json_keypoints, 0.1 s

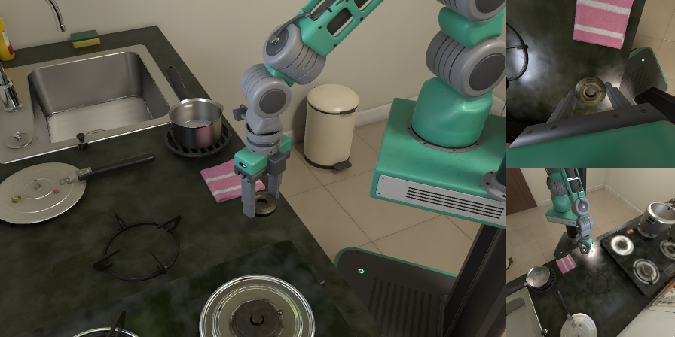R 387 270 73, 1 0 -100, -38 -93 -1, 65. Camera 162 921 736, 27 -72 -64, -94 -35 0
{"arm": {"points": [385.2, 269.4, 192.5, 402.5, 309.2, 72.9, 370.7, 230.7, 72.1]}}

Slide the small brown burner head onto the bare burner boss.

{"arm": {"points": [376.8, 298.3, 238.4, 391.3, 333.3, 118.5, 363.1, 263.8, 118.3]}}
